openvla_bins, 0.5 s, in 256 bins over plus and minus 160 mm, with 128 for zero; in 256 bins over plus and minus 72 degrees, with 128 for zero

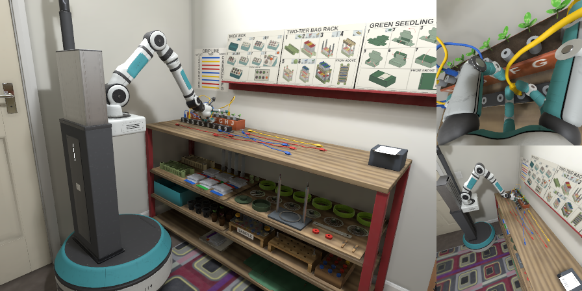R -43 -197 1905, 44 27 86, -21 96 -20, 22, tips 0 -19 132, 113 -37 129, 11 16 133, -11 16 133, -113 -36 129. Base. Camera 1173, 2 -96 -27

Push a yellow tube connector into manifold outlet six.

127 131 127 126 127 129 11 128 128 127 128 128 128 128 128 128 128 128 128 128 128 128 128 128 128
